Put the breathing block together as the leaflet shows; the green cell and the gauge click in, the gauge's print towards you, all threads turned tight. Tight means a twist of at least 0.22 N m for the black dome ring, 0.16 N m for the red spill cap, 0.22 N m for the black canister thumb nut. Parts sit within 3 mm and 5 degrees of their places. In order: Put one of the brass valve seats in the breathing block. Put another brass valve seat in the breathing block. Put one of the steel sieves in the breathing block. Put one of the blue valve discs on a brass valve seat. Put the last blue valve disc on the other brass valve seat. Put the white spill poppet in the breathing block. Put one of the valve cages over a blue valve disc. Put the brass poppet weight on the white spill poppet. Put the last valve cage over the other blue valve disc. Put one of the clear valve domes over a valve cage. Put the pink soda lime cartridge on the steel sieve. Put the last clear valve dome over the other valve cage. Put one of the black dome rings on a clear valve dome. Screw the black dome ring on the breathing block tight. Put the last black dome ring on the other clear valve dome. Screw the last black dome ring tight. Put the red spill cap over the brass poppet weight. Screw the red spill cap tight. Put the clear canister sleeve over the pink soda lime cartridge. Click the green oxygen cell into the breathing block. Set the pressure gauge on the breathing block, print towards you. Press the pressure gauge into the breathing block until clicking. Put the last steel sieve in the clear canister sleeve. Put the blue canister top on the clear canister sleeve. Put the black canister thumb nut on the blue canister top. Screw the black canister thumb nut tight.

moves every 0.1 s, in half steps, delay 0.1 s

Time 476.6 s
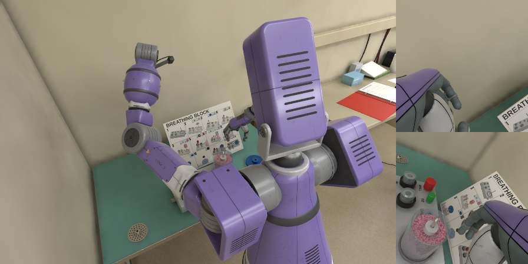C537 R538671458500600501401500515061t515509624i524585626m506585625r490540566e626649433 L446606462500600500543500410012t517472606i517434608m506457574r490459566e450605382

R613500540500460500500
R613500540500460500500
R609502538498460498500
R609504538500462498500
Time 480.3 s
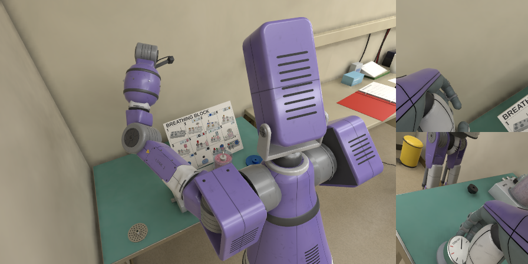C537 R601718480501600501436501423042t515518624i524575626m506575625r490540566e622652433 L446606462500600500543500410012t517472606i517434608m506457574r490459566e450605382

Rm500495500
Rt501510498i499494499m500497499
Rt502527494i499487497m500491497r500501498
Rt504539487i498481495m500485494r500500497
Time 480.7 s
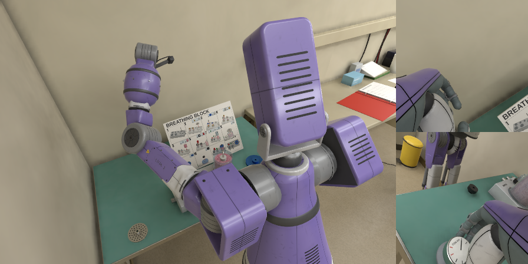C537 R601718480501600501436501423040t515518624i523574626m506572625r490540566e622652433 L446606462500600500543500410012t517472606i517434608m506457574r490459566e450605382

Rt503530492i499485497m500488496r500500497
Rt503527493r500500497
R500486500r500500497
R500462500r500500497e522482498
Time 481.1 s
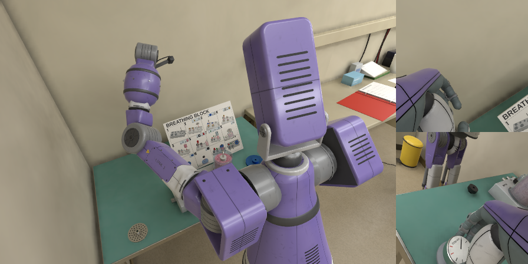C537 R601718480501600501436501423038t515520624i524573626m506572625r490540562e622652433 L446606462500600500543500410012t517472606i517434608m506457574r490459566e450605382

R498432500
R492410498500498502500r500501497
R484396496t503531491i498483496m499487495
R474388497t504535488i497481495m499485494r500501498
